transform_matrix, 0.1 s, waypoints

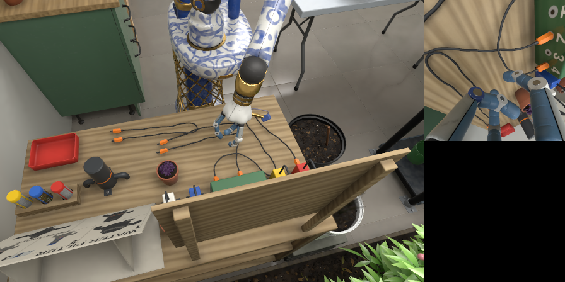R 517 -35 81, 21 -28 -94, 54 -77 35, 36, tips 0 28 102, 22 13 146, -21 12 146. Base. Camera 955 -206 818, -51 13 -85, 25 97 0
matrix: 0.816 0.540 0.207 0.517 0.579 -0.766 -0.281 -0.035 0.006 0.349 -0.937 0.081; gripper: 0.036; thumb: 0.000 0.028 0.102; index: 0.022 0.013 0.146; middle: -0.021 0.012 0.146
base: 0.000 0.000 0.000

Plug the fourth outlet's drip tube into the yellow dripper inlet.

matrix: 0.938 0.323 0.129 0.496 0.348 -0.871 -0.348 -0.018 0.000 0.371 -0.929 0.079; index: 0.022 0.013 0.147
